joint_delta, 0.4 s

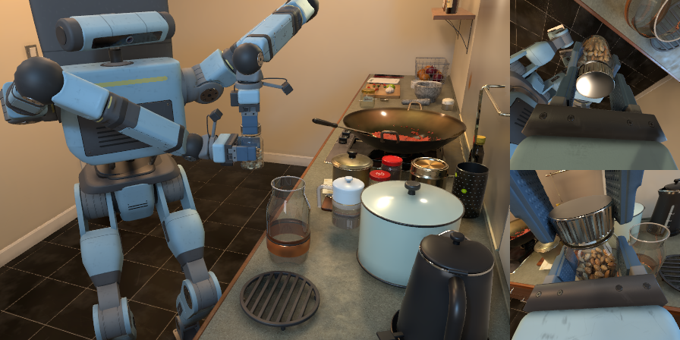R joints 109 -10 -120 101 -16 -54 -44, 492 276 258, 54 84 1, 84 -54 0, 63. L joints -35 136 44 117 122 -73 -61, 489 269 321, 0 0 -100, 91 -41 0, 52. Torso joints 341. Camera 1445 -132 640, -84 36 -40, 41 91 -3

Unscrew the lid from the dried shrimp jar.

R499500499501499497500490 L504501496499503502993490 T501
